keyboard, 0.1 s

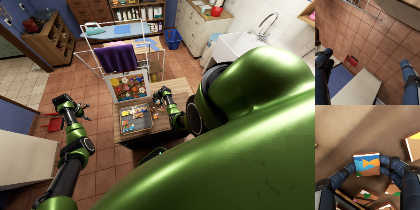R 4 957 560, 0 100 0, 93 0 -36, 45, tips 0 -31 146, 12 31 147, -12 31 147. L -591 774 357, -29 88 38, 52 48 -70, 126, tips 0 75 145, 12 -74 147, -12 -74 147. Base. Head -37 61. Camera 987, 0 88 48, 100 0 0

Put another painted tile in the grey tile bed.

R> a1 r9 s2 q2 x16
